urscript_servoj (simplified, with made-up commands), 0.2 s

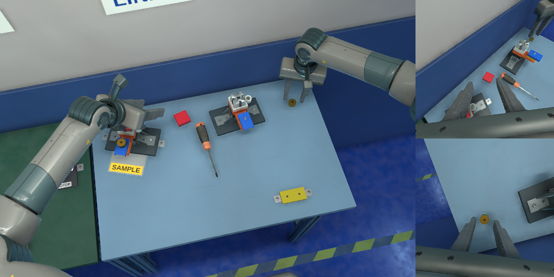R joints 76 21 -91 60 -98 78 -115, 747 -176 45, 0 1 -100, 43 90 1, 42. L joints 77 57 -82 97 -91 49 -2, 720 279 198, 43 -46 -78, -65 -76 9, 56. Torso joints 763. Base. Camera 154 213 1123, 43 -7 -90, -22 -98 -3
right: servoj([1.3267, 0.3716, -1.5824, 1.0493, -1.7172, 1.3634, -2.0040])
right: rq_move(171)
left: servoj([1.3367, 0.9988, -1.4326, 1.6875, -1.5967, 0.8561, -0.0394])
left: rq_move(143)
set_torso([0.763])
set_base([0.000, 0.000, 0.0000])

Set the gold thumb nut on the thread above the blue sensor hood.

right: servoj([1.3202, 0.3708, -1.5852, 1.0486, -1.7237, 1.3540, -2.0031])
set_base([0.000, 0.000, -0.0003])
